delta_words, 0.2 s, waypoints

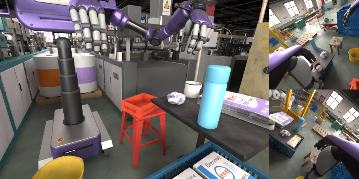R -178 10 651, 0 100 0, 45 0 -89, 168, tips 26 -18 216, 37 182 218, 7 183 219, -22 184 213, -49 181 180. L 324 13 855, -20 98 4, -4 -5 100, 109, tips 27 -15 218, 41 -148 219, 11 -151 219, -17 -70 114, -38 -69 103. Camera 993, 1 31 95, 100 -2 0

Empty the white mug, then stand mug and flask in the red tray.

R right 0 tipaway 0 L right 3 down 18 near 36 tipnear 2 cw 5 tipleft 2 close 7t500498500i500500500m500503500r500499499l500500500
